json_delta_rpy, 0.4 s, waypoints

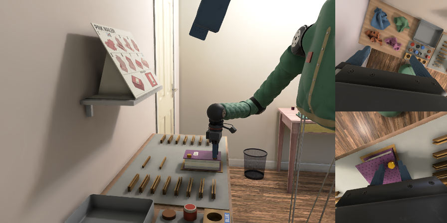R 483 -216 95, 0 0 -100, 22 97 0, 38. L 586 762 604, 36 2 -93, 4 -100 0, 110. Base. Camera 599 1050 573, 9 -97 -21, -100 -9 -1

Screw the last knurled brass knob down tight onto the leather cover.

{"right": {"position": {"x": -14.7, "y": -52.4, "z": 33.5}}, "left": {"position": {"x": 0.3, "y": 0.2, "z": -0.3}}}
